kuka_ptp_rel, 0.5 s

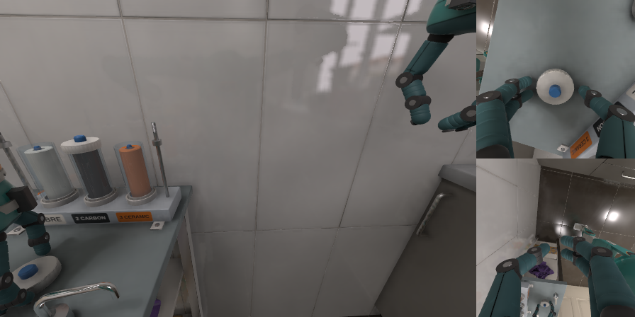R joints 94 80 -73 115 -76 89 44, 401 -262 1043, 0 -1 -100, -98 -21 0, 16, tips 0 -17 145, 12 16 147, -12 16 147. L joints 64 75 -76 114 -101 70 80, 383 301 822, -1 0 -100, 90 43 0, 72, tips 0 45 145, 12 -44 146, -12 -44 146. Torso joints 484. Base. Camera 201 -4 1076, 92 -4 -39, -5 -100 0

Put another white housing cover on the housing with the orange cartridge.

R: GRIP(15.9)
L: PTP_REL {A1 -0.12, A2 -0.17, A3 -0.09, A4 -0.14, A5 -0.16, A6 -0.12, A7 0.03}
L: GRIP(53.7)
L: SET_thumb({thumb_x 0.0, thumb_y -13.3, thumb_z 0.0})
L: SET_index({index_x 0.0, index_y 12.4, index_z 0.0})
L: SET_middle({middle_x 0.0, middle_y 12.4, middle_z 0.0})
